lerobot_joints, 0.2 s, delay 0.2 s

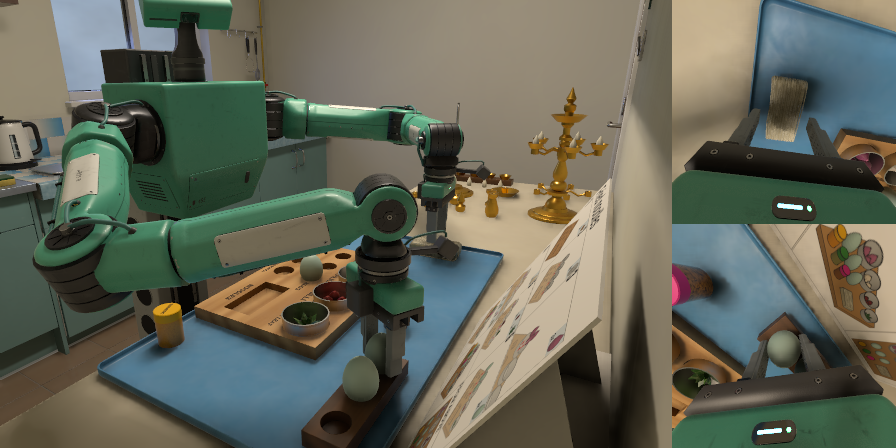R joints 69 38 -60 78 -110 101 -26, 696 -300 42, 1 0 -100, 86 -50 1, 44. L joints 84 37 -85 96 -95 92 61, 614 171 59, 1 0 -100, 4 -100 0, 70. Torso joints 551. Camera 908 -773 401, -49 82 -32, 86 51 -1
{"right_j1.pos": 69.0, "right_j2.pos": 38.5, "right_j3.pos": -60.4, "right_j4.pos": 78.4, "right_j5.pos": -110.1, "right_j6.pos": 101.2, "right_j7.pos": -26.2, "right_grip.pos": 40, "left_j1.pos": 83.9, "left_j2.pos": 37.4, "left_j3.pos": -84.7, "left_j4.pos": 96.4, "left_j5.pos": -95.1, "left_j6.pos": 91.6, "left_j7.pos": 61.2, "left_grip.pos": 63, "t1.pos": 551.2}

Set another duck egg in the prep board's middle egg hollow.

{"right_j1.pos": 70.1, "right_j2.pos": 38.5, "right_j3.pos": -60.1, "right_j4.pos": 78.7, "right_j5.pos": -109.4, "right_j6.pos": 102.5, "right_j7.pos": -25.9, "right_grip.pos": 37, "left_j1.pos": 83.9, "left_j2.pos": 37.4, "left_j3.pos": -84.7, "left_j4.pos": 96.4, "left_j5.pos": -95.1, "left_j6.pos": 91.6, "left_j7.pos": 61.2, "left_grip.pos": 63, "t1.pos": 551.3}
